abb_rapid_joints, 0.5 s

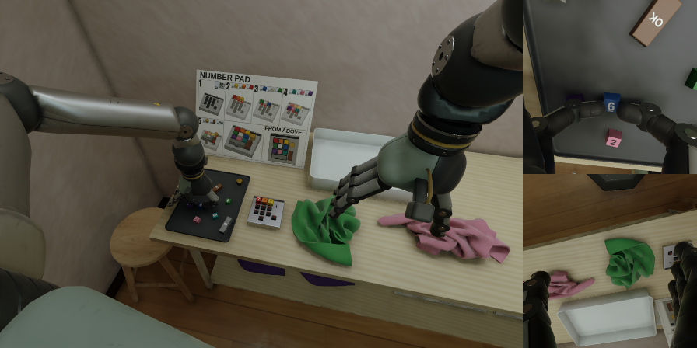R joints 135 26 -103 122 -74 38 97, 396 -75 1130, 0 0 -100, 0 100 0, 126, tips 0 -75 145, 23 74 147, 0 74 147, -23 74 147. L joints 97 56 -122 102 -66 -3 -127, 484 369 813, -1 5 -100, 15 -99 -5, 10, tips 0 16 129, 23 -93 137, 0 -12 130, -23 -93 137. Torso joints 726. Base. Camera 129 30 1452, 63 24 -74, 35 -93 0
T_ROB_R: MoveAbsJ [134.7,25.7,-102.5,121.9,-74.4,37.9,97.0], vmax, fine, tool0;
T_ROB_R: g_MoveTo 126.1;
T_ROB_R: Set_thumb [0.0,-75.3,145.1];
T_ROB_R: Set_index [23.0,73.6,146.7];
T_ROB_R: Set_middle [0.0,73.6,146.7];
T_ROB_R: Set_ring [-23.0,73.6,146.7];
T_ROB_L: MoveAbsJ [97.3,56.1,-122.4,101.7,-65.8,-3.1,-127.3], vmax, fine, tool0;
T_ROB_L: g_MoveTo 9.7;
T_ROB_L: Set_thumb [0.0,15.6,128.6];
T_ROB_L: Set_index [23.0,-93.2,137.0];
T_ROB_L: Set_middle [0.0,-11.8,130.3];
T_ROB_L: Set_ring [-23.0,-93.0,137.2];
Set_torso [725.9];
Set_base [0.0,0.0,0.0];

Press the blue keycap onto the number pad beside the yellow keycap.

T_ROB_R: MoveAbsJ [134.7,25.7,-102.6,121.9,-74.4,37.9,96.9], vmax, fine, tool0;
T_ROB_L: MoveAbsJ [100.0,54.9,-120.5,103.7,-69.5,-1.4,-124.2], vmax, fine, tool0;
T_ROB_L: g_MoveTo 0.0;
T_ROB_L: Set_thumb [0.0,11.7,126.8];
T_ROB_L: Set_index [23.0,-85.7,141.2];
T_ROB_L: Set_middle [0.0,-7.5,128.2];
T_ROB_L: Set_ring [-23.0,-90.7,139.2];
Set_base [0.1,0.0,0.0];
